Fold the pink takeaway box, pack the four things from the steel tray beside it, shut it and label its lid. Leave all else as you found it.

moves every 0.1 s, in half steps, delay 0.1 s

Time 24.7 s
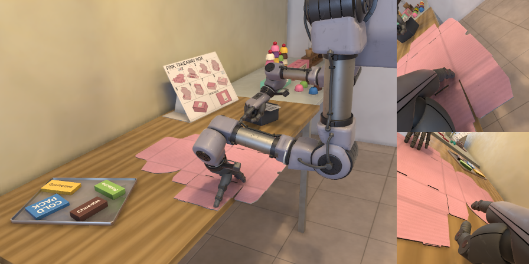C522 R551645623485598492416483449000t533578596i530641600m505540563r489537559l473536554e630585583 L512653492494600493453491412096t509524618i530360601m505346602r480359602l456380588e574599444

L488522441t508506498i500499499m500507507r500499499
L486524439t508511496i500498498m500510510
L484528440t508518492m500512511
L489532447t507523489m500514512
Lt507521491i500501500m500514512
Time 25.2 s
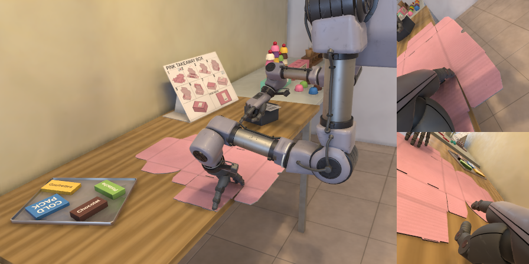C522 R552645624485599492416483449000t533578596i530641600m505540563r489537559l473536554e631585583 L510652487492599491451488413096t508510623i530359600m505347602r480358601l456380588e571599439

Lt507525489i500501501m500513512
hold
R498508484500500498500 L497532464
R493516481506498487500 L499528478
R488526473513496476500 L499522494499500494500
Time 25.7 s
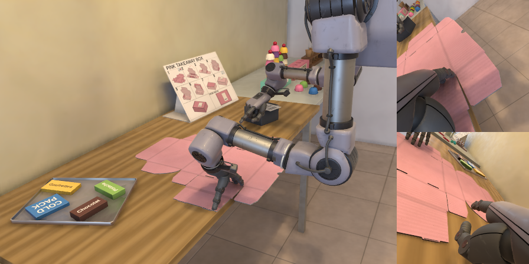C522 R552645624486599492415483449000t533578596i530641600m505540563r489537559l473536554e630585583 L509652486492599491451489413096t509508624i530360601m505350605r480358601l456380588e571600438

R484530472516496472500 L498510502t507518493m500501500
R489530477517496474500 L495500505498500496500t506518492m500498498
R494532487510496483500 L488482504t502505498m500498498
R498530496 L484468502t501500500
R498520498 L488474498m500499500
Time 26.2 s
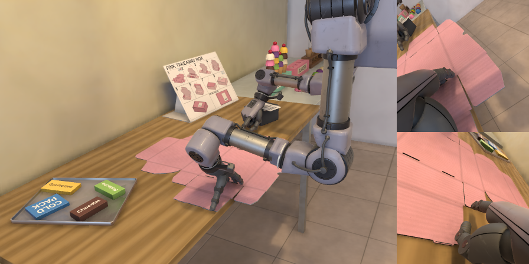C522 R550652618505600503416506446000t533578596i530641600m505540563r489537559l473536554e620590575 L509651487495599491450490414096t516529615i530360601m505350605r480358601l456380588e569600441

R499510496 L496488497t501500500m500501501
Lt500499501
hold
hold
hold
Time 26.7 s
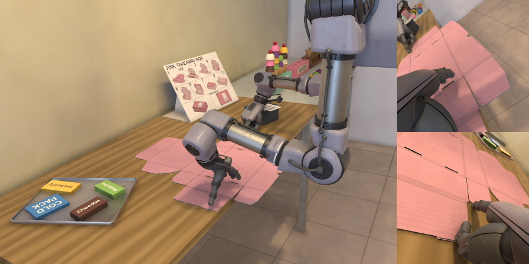C522 R550655618506600503416507445000t533578596i530641600m505540563r489537559l473536554e619590575 L507647487495599491451489414096t517523619i530360601m505350606r480358601l456380588e567600440

L500502500
R500500502
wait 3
R495502491 Lt500501499
R488502481
R482502472
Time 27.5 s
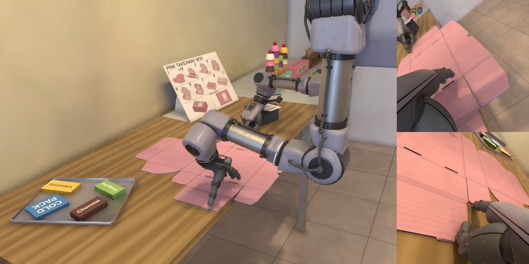C522 R549655618506600503417507445000t533578596i530641600m505540563r489537559l473536554e619590575 L507647487495599491451490414096t516526617i530360601m505350606r480358601l456380588e567600440

R482502472i500499500
R482502470i500501499
R482502470i500501497
R488494481i500503496
R496482501500500500500i500504496
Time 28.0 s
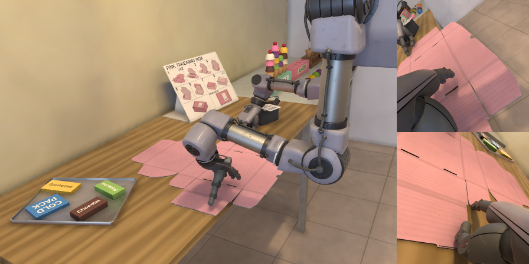C522 R545655611505600503416506446000t533578596i530639601m505540563r489537559l473536554e617592570 L507647487495599491451489414096t516526617i530360601m505350606r480358601l456380588e567600440

R512472527495502509500i500503498
R526466545488504520500i500500501
R539466555484504528500i500498503
R539468551484506528500i500498502
R525480535488504520500
